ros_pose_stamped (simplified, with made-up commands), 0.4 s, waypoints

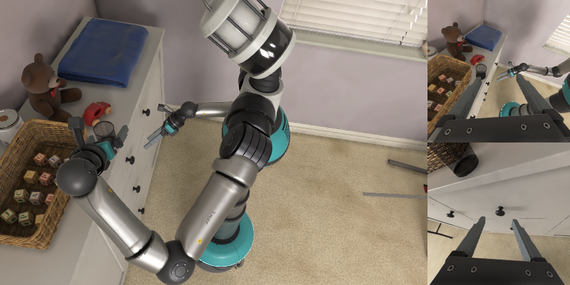R 389 -92 193, 63 41 -66, 16 -90 -41, 61. L 366 185 586, 22 -82 -52, -86 -41 29, 80. Camera 58 597 1199, 5 -61 -79, -97 -22 10
right_pose: {position: {x: 0.3889, y: -0.0919, z: 0.1933}, orientation: {x: -0.910, y: -0.001, z: -0.347, w: 0.225}}
right_gripper: {position: 0.0610}
left_pose: {position: {x: 0.3657, y: 0.1849, z: 0.5856}, orientation: {x: 0.774, y: -0.404, z: 0.329, w: 0.360}}
left_gripper: {position: 0.0800}

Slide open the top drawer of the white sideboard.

right_pose: {position: {x: 0.3881, y: -0.0599, z: 0.1239}, orientation: {x: -0.912, y: 0.023, z: -0.341, w: 0.229}}
left_pose: {position: {x: 0.3656, y: 0.1850, z: 0.5858}, orientation: {x: 0.774, y: -0.404, z: 0.329, w: 0.360}}
